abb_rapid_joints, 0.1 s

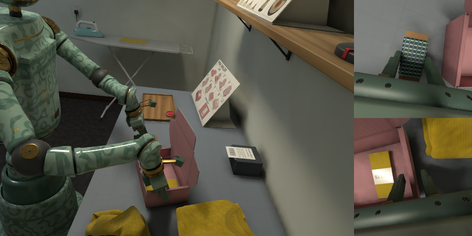R joints 52 44 -45 75 80 -84 31, 597 -369 56, 34 7 -94, 20 -98 0, 34. L joints 56 -4 -64 75 59 -112 100, 528 -51 70, 38 2 -92, 3 -100 0, 49. Torso joints 339. Base. Camera 508 -962 695, 14 86 -49, 99 -10 11
T_ROB_R: MoveAbsJ [51.6,44.5,-44.9,74.8,80.0,-83.8,31.0], vmax, fine, tool0;
T_ROB_R: g_MoveTo 34.2;
T_ROB_L: MoveAbsJ [56.5,-3.5,-64.0,75.5,59.1,-112.2,100.5], vmax, fine, tool0;
T_ROB_L: g_MoveTo 49.2;
Set_torso [338.5];
Set_base [0.0,0.0,0.0];

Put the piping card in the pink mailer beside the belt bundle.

T_ROB_R: MoveAbsJ [51.6,44.5,-44.9,74.9,80.0,-83.9,31.0], vmax, fine, tool0;
T_ROB_L: MoveAbsJ [56.1,2.0,-61.6,84.6,64.5,-119.0,102.8], vmax, fine, tool0;
T_ROB_L: g_MoveTo 39.3;
Set_base [-0.2,0.0,0.0];
